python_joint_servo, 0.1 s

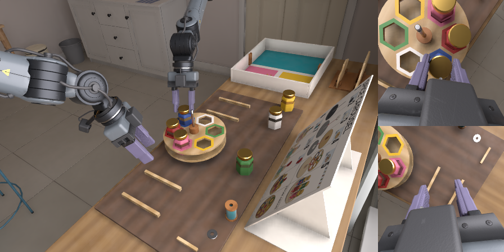R joints -36 71 -26 133 -13 -38 48, 224 -253 952, 33 26 -91, 61 -79 0, 50. L joints -14 35 -65 118 0 -56 3, 142 7 887, 17 -39 -91, -92 -39 0, 42. Torso joints 611. Base. Camera 631 -571 1402, -50 61 -62, 82 57 -10
right.servo_j([-0.631, 1.234, -0.451, 2.315, -0.230, -0.662, 0.831])
right.gripper.move(0.050)
left.servo_j([-0.241, 0.607, -1.130, 2.059, 0.001, -0.979, 0.051])
left.gripper.move(0.042)
torso.move(0.611)
base.move(0.000, 0.000, 0.000)

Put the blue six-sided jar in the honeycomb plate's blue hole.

left.servo_j([-0.239, 0.601, -1.131, 2.033, 0.001, -0.959, 0.051])
left.gripper.move(0.029)
